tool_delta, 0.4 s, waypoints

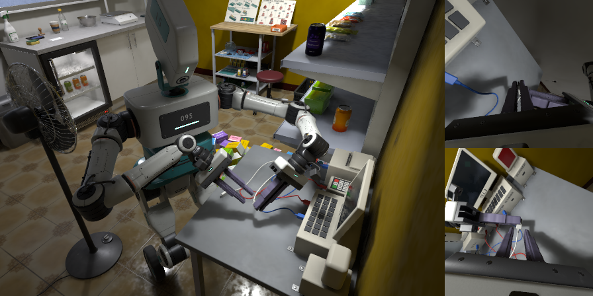R 67 650 674, 74 65 -20, -68 71 -20, 28. L 109 667 644, -65 71 -27, -68 -71 -21, 8. Base. Camera 745, -1 56 83, 100 2 0

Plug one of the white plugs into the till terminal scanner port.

R499500535501500499500 L500500500500500500492
